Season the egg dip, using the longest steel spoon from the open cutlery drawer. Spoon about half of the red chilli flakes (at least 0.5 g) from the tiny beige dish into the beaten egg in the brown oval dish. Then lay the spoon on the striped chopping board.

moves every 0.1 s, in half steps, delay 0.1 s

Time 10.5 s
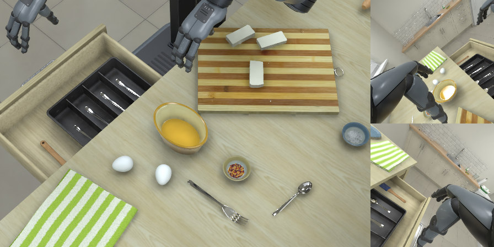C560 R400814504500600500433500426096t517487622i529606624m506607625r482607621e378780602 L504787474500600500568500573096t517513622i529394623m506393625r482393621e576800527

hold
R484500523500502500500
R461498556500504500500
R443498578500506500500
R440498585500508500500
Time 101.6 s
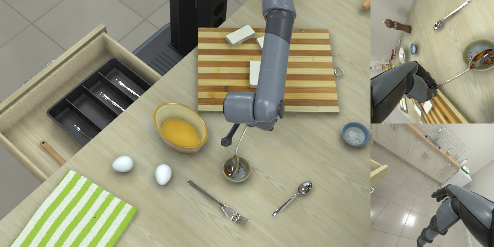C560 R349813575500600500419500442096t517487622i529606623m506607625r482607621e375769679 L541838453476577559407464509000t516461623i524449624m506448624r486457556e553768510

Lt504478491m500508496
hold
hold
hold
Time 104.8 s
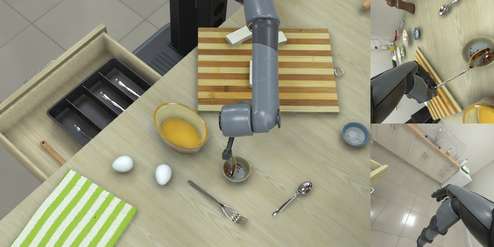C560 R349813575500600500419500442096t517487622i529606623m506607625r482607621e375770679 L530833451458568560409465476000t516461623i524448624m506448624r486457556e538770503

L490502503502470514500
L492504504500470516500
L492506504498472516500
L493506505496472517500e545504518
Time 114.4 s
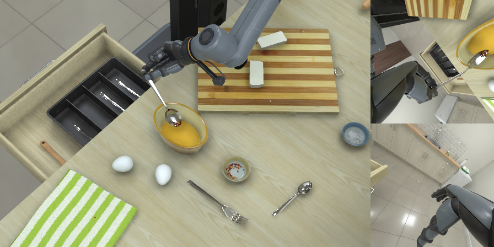C560 R349813576500600500419500442096t517487622i529606623m506607625r482607621e375769679 L475811466414540469511454412000t516461623i524448624m506449623r486457556e567760525

L516488438547498512500
L513490439548498513500
L508490445545500511500
L499494469527500504500
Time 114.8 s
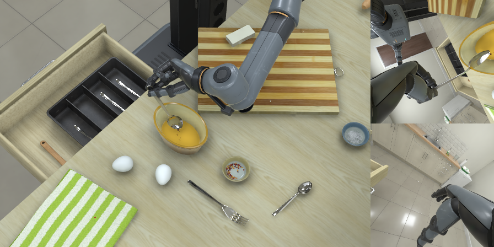C560 R350813575500600500419500442096t517487622i529606623m506607625r482607621e375769679 L479808453410541484513490401000t516461623i524449624m506448623r486457556e560787511

L495496491
hold
L500498503499500502500
hold
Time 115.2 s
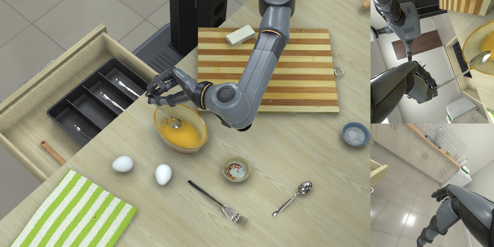C560 R349813576500600500419500442096t517487622i529606623m506607625r482607621e375769679 L478807450410542487513498401000t516461623i524449624m506448623r486457556e558788510

hold
L501480518488514496500m500507496
L506460538478528493500
L516458541472534490500
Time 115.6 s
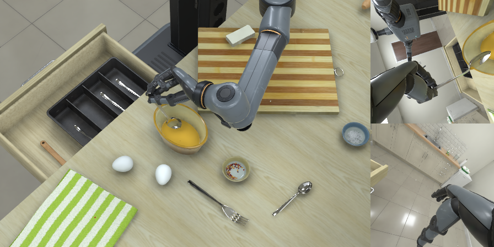C560 R349813575500600500419500442096t517487622i529606623m506607625r482607621e375769679 L479805453410542492506492400000t516461623i524449624m506448623r486457556e558786510

L530472536472536490500
L551492526473536492500
L569510516475536490500
L578516514475536490500
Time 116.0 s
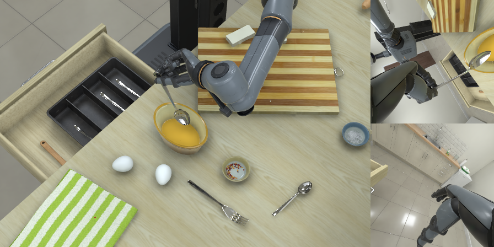C560 R349813575500600500419500442096t517487622i529606623m506607625r482607621e375769679 L487801460412547506479472406000t516461623i524449624m506448623r486457556e560780512

L580518515473536492500
L580518515472536490500e523456529
L580520512473534489500e519450528
L576532501475530490500e515466522
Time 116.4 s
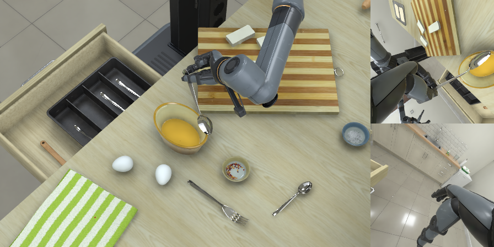C560 R349813575500600500419500442096t517487622i529606623m506607625r482607621e375769679 L505805463418555518454456423000t516461623i524449624m506448623r486457556e564771517

L568546488479528491500e507488511
L561556475483524492500
L555560467487518494500
L548562469488516496500
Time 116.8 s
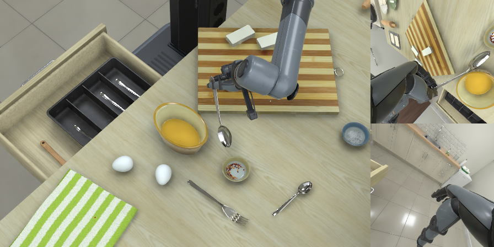C560 R349813575500600500419500442096t517487622i529606623m506607625r482607621e375769679 L520816460426562524438449441000t516461623i524448624m506448623r486457556e565772517

L540558476488514496500
L525552484491508495500
L512544492
L505526497498502499500
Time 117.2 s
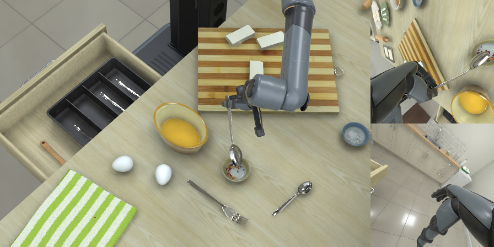C560 R349813575500600500419500442096t517487622i529606623m506607625r482607621e375769679 L527828455429565526432447450000t516461623i524449624m506448623r486457556e564775516

hold
hold
L499498502498498499500
hold
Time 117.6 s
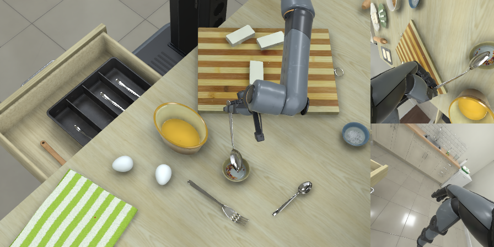C560 R349813575500600500419500442096t517487622i529606623m506607625r482607621e375769679 L527831455429566527432447450000t516461623i524448624m506448623r486457556e564775516

Li499515492m500506497
L500502500
L501510498
L503520500500502500500
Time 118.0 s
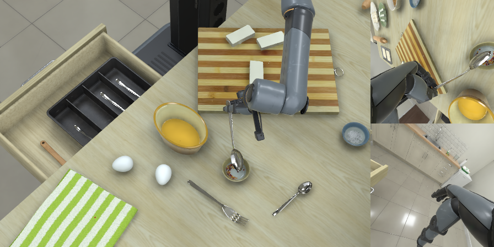C560 R349813575500600500419500442096t517487622i529606623m506607625r482607621e375769679 L527831455430566526432447450000t516461623i524448624m506448623r486457556e564776516

L503524500
L501526498
L501526498
L503524500498502499500
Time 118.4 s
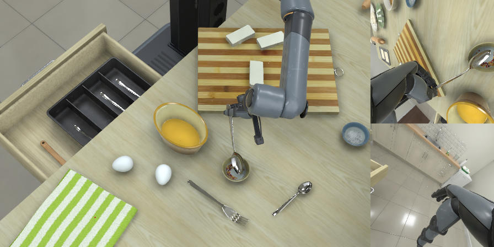C560 R349813575500600500419500442096t517487622i529606623m506607625r482607621e375770679 L528836455430566527431447450000t516461623i524448624m506448623r486457556e564778515

L511512499501514496500
L522502497503526492500
L527496496502530491500
L525496494502532491500
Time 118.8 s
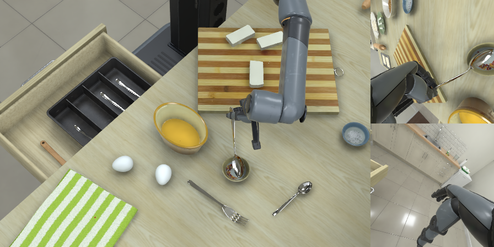C560 R349813575500600500419500442096t517487622i529606623m506607625r482607621e375769679 L532839455436568536424450459000t516461623i524449624m506448623r486457556e561780513

L526496493503534490500e477502484
L525496492502534488500e477490487
L523494490500532490500e479484488
L524494489500532490500e480486489
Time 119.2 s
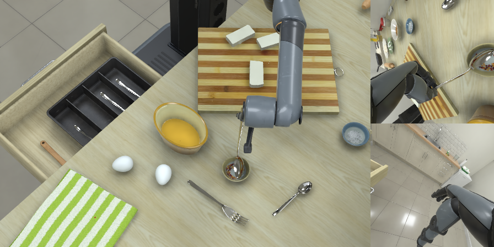C560 R349813575500600500419500442096t517487622i529606623m506607625r482607621e375770679 L538838453452571551413456480000t516461623i524449624m506448623r486457556e556779510

L524494489500532490500
L523494487499532489500
L524496486499532489500
L522494485497532490500
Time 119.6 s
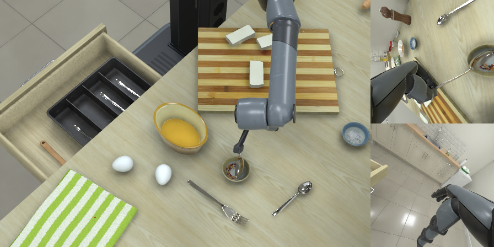C560 R349813575500600500419500442096t517487622i529606623m506607625r482607621e375769679 L544837451471574560407463502000t516461623i524449624m506448623r486457556e553778508

L521494483497532490500
L519494482497534490500
L519496482497532490500
L519496482496532492500
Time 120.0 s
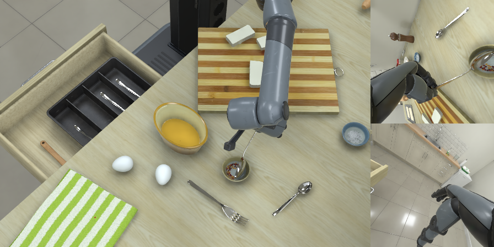C560 R349813575500600500419500442096t517487622i529606623m506607625r482607621e375769679 L549836447492576564408469526000t516461623i524449624m506448623r486457556e553777508

L518496481496532492500
L518496481495532491500
L512500484493532492500
L510504487491532493500
